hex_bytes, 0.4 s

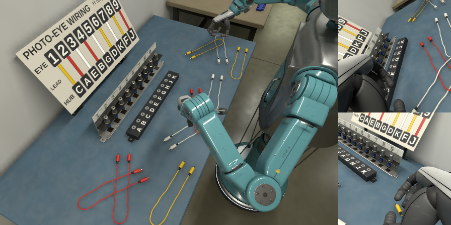R 243 740 1026, -8 90 -44, -98 0 17, 13, tips 17 27 106, 17 66 107, 6 44 74. L 60 715 508, 0 100 0, 32 0 -95, 14, tips 17 -26 107, 17 -68 107, 6 -43 75. Base. Camera 909, 0 80 60, 100 0 0

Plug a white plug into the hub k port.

4875E4A2085D92776CDA18008008008008008008007FF7F1800800800800800800DAB800800800800800800800800800800800800
